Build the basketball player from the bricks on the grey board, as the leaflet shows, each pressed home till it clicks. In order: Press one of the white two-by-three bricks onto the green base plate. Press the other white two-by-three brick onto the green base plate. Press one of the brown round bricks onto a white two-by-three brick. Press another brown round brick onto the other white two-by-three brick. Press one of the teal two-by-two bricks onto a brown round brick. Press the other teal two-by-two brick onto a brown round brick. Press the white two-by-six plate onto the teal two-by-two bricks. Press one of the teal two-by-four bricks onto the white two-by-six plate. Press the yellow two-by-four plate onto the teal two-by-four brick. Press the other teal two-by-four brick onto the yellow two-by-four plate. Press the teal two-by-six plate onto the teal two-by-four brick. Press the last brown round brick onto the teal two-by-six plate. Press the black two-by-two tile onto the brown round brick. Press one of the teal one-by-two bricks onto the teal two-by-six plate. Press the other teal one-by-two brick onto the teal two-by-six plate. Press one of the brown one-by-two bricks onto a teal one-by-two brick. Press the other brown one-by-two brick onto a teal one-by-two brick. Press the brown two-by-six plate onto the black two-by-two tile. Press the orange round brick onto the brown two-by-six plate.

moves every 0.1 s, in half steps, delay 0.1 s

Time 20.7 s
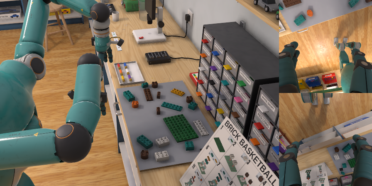C534 R462685473500600499514501599126t500425646i512574647m488574647e459636400 L463672548499600500486500401126t500575645i512426647m488426647e401608589

hold
B505500501
B517500503
B532501506
B546502508
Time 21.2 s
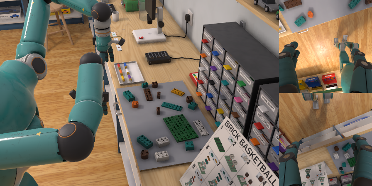C534 R463684473501600499513501599126t500425646i512574647m488574647e462636400 L464672548500600500486500401126t500575645i512426647m488426647e404608589

B555502509
B557502509
B553502509
B545501508
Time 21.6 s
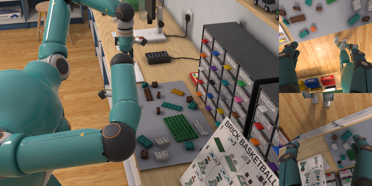C534 R487685474500600499511501599126t500425646i512574647m488574647e485636400 L486673549499600500489500401126t500575645i512426647m488426647e422608588

B532501506
B515501503
hold
hold
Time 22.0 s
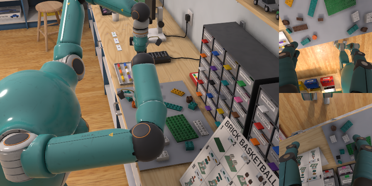C534 R502685474499600499509501600126t500425646i512574647m488574647e501636401 L499673549499600500491500400126t500575645i512426647m488426647e435608588

hold
hold
hold
hold
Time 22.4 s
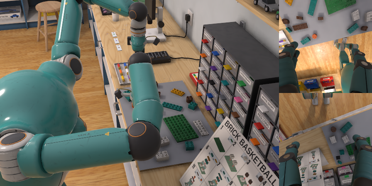C534 R500685474500600499509501600126t500425646i512574647m488574647e500636401 L498672549499600500491500400126t500575645i512426647m488426647e434608588

hold
hold
hold
L500500504498502499500
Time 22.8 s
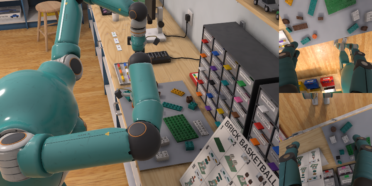C534 R500685474500600499509501600126t500425646i512574647m488574647e501636401 L498672549499600500491500400126t500575645i512426647m488426647e434608588

L499500506498504499500e496512512
L498498508498506499500e498520517
L499500511498508499500e497524519
L499500511496510498500e497526519
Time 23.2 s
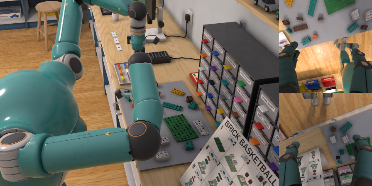C534 R500685474500600499509501600126t500425646i512574647m488574647e501636401 L498672551500600499487499401126t500575645i512426647m488426647e434610590

L499502511496512500500e500530522
L500502509496514500500e504534522
L502504505496518498500e508538523
L503504504498520499500e514538521
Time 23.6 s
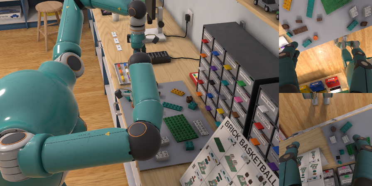C534 R500685474500600499509501600126t500425646i512574647m488574647e501636401 L498673553500600495478495403126t500575645i512426647m488426647e434617594

L502504501498522499500e517536518
L504504497498522499500e521534516
L507504495500524500500
L508504493502524501500e532526508
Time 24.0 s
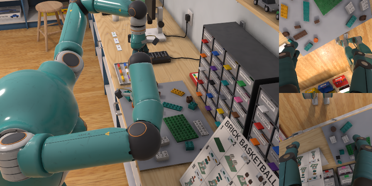C534 R500684474500600499509501600126t500425646i512574647m488574647e501636401 L498673552500600493462494408126t500575645i512426647m488426647e437624598

L507500490504524500500e533526506
L508498489505524498500e532520503
L507498490505522498500e527512501
L506496492504518500500e525508500
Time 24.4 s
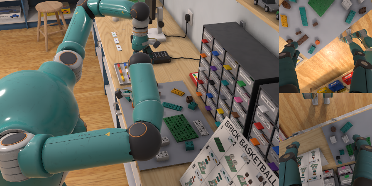C534 R500685474500600499509501600126t500425646i512574647m488574647e501637401 L500674551500600496448496415126t500575645i512426647m488426647e443629599

L506498494504514500500
L506496494503512499500
L503498495503510499500
hold
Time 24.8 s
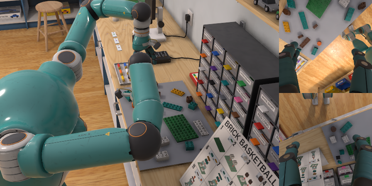C534 R500685474500600499509501600126t500425646i512574647m488574647e501636401 L501673549500600499437499422126t500575645i512426647m488426647e447630599

hold
L500498500
hold
hold
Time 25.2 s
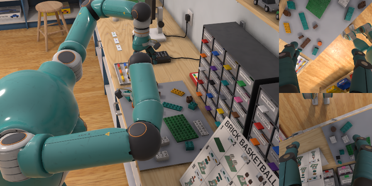C534 R500685474500600499509501600126t500425646i512574647m488574647e501636401 L501672549500600500436500423126t500575645i512426647m488426647e448630599

R498492478500502500500 L503506495500498500500t500497500i500504500m500504500
R496482452 L506510489500494500500t500488500i500512500m500512500
R494472426500504500500 L508514484502490501500t500488500i500512500m500512500
R492466412500506500500 L509518480500486500500t500490500i500511500m500511500
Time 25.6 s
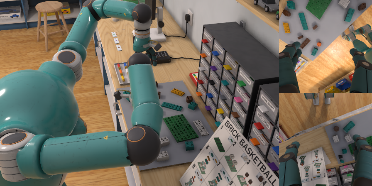C534 R499682468500600499510501599126t500425646i512574647m488574647e500636396 L502674548500600500439500421116t500568646i512434647m488434647e449631599

R492464403500506500500 L510522476500482500500t500493500i500511500m500511500
R492464403500506500500 L512524473500480500500t500494500i500511500m500511500
R492464403499506502500e458482412 L515526472500480500500t500494500i500511500m500511500
R493464410499506502500e449472417 L514528469500478500500t500494500i500511500m500511500
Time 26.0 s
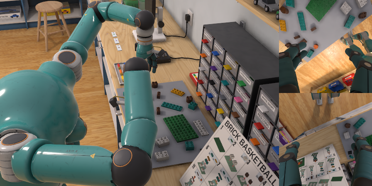C534 R498675450501600500514500599126t500425646i512574647m488574647e494634377 L504678543500600500448500414096t500559646i512446647m488446647e455632598

R495470427e450468433 L514530469500478500500t500493500i500511500m500511500
R495480450500504500500e461478454 L515530467500478500500t500492500i500511500m500511500e533502488
R498492474 L516530470500478500500t500491500i500512500m500512500e532500487
L517526468498478499500t500491500i500512500m500512500e535506485
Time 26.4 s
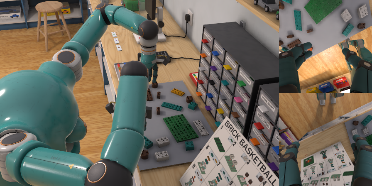C534 R496669433500600500518500598126t500425646i512574647m488574647e484628363 L508685535500600500465500406072t500550646i512460647m488460647e463633595

R500500500 L514530469500478500500t500491500i500505500m500505500
L514528469500478500500t500491500i500505500m500505500
L514528469500478500500t500489500
L515528467498476499500t500498499i500503499m500503499
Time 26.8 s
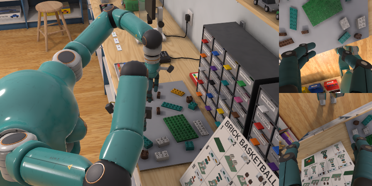C534 R496669433500600500518500598126t500425646i512574647m488574647e483628362 L511691529499600500481500402053t500539646i512469647m488469647e470635592

L515528467498476499500t500489498i500511498m500511498
L514530469500478500500t500497500i500501500m500501500
L516530470500478500500t500488498i500507499m500507499
L514528469500478500500t500499501i500496501m500496501
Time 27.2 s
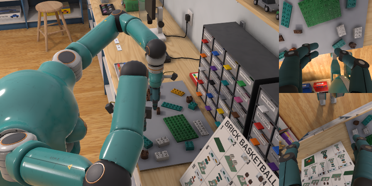C534 R496669433500600500518500598126t500425646i512574647m488574647e484628362 L514698522499600500498500400039t500530645i512475646m488475646e478638588

L515528467500478500500
L515528467500478500500
L514530469498478499500t500502500
L514530469498478499500
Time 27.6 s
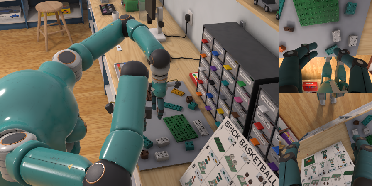C534 R496669433500600500518500598126t500425646i512574647m488574647e484628362 L517704515499600500514500401040t500529646i512472647m488472647e485642583

L514530469500478500500e529512475
L516528470500478500500e527512474
L514528473501480498500e524512476
L510524476501482498500
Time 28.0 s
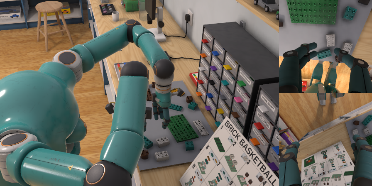C534 R496669433500600500518500598126t500425646i512574647m488574647e484629362 L520710509499600500529500404041t500530646i512472647m488472647e492645578

L508528481500484500500
L507520486498488499500
L505516491
L502512496500498500500
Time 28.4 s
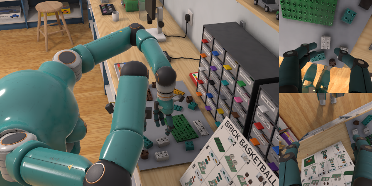C534 R496669433500600500518500598126t500425646i512574647m488574647e484628362 L522715505500600500540500408041t500530646i512472647m488472647e495647574

L500508500
hold
hold
hold
L498516499
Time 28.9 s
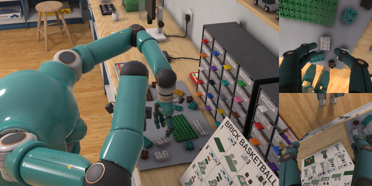C534 R496669433500600500518500598126t500425646i512574647m488574647e484628362 L522716505500600500540500409041t500530646i512472647m488472647e496648574

L496534498
L495550497
L496554498
L497546501
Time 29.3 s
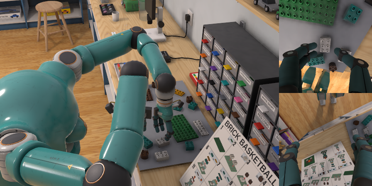C534 R496669433500600500518500598126t500425646i512574647m488574647e484628362 L522721504500600500540500409041t500530646i512472647m488472647e496652573

L500532500
L500516500
L500506500
hold
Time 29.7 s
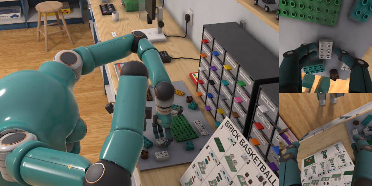C534 R496669433500600500518500598126t500425646i512574647m488574647e484628362 L521730504500600500540500408041t500530646i512472647m488472647e497655573

hold
Lt500496500i500505500m500505500
Lt500488500i500512500m500512500
Lt500488500i500512500m500512500
Lt500496499i500504499m500504499
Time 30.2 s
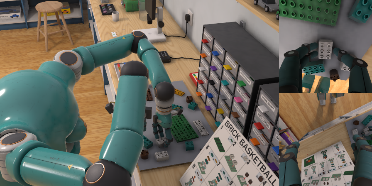C534 R496669433500600500518500598126t500425646i512574647m488574647e484628362 L521730504500600500540500408037t500528646i512474647m488474647e497655573

Lt500487495i500510496m500510496
Lt500476489i500518492m500518492
L500496500t500472486i500521491m500521491
L503480504t500473487
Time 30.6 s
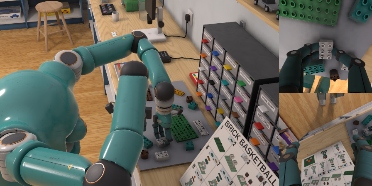C534 R496669433500600500518500598126t500425646i512574647m488574647e484628362 L521730504500600500540500408027t500523645i512479647m488479647e497655573

L508462515500502500500t500472487i500522492m500522492
L521462541500506500500
L534470568500508500500
L542484583500508500500e461474540
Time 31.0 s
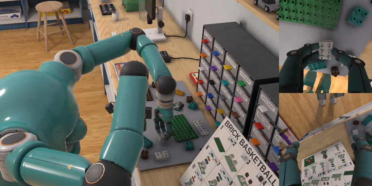C534 R496669433500600500518500598126t500425646i512574647m488574647e484628362 L523725507500600500539500408025t500522645i512479646m488479646e494652576

L545492587500508500500e462482537
L546500585500508500500e469488529
L539508580500508500500e474498524
L530512559
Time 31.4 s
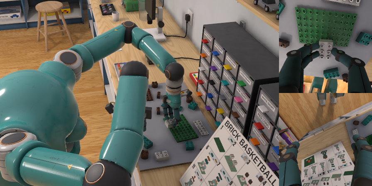C534 R496669433500600500518500598126t500425646i512574647m488574647e484628362 L533722526499600500533500406025t500521645i512479646m488479646e487649583

L517520536
L508514515502502501500
hold
hold
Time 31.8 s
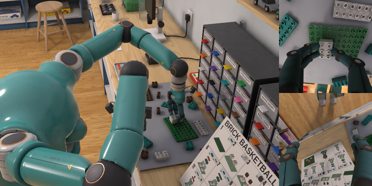C534 R496669433500600500518500598126t500425646i512574647m488574647e484628362 L537725536500600500531500405025t500521645i512479646m488479646e485649585

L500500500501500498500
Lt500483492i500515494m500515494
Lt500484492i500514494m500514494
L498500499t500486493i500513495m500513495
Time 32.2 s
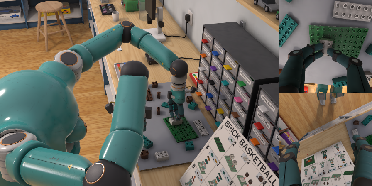C534 R496669433500600500518500598126t500425646i512574647m488574647e484628362 L537725535500600500530500405009t500513642i512486645m488486645e485649585

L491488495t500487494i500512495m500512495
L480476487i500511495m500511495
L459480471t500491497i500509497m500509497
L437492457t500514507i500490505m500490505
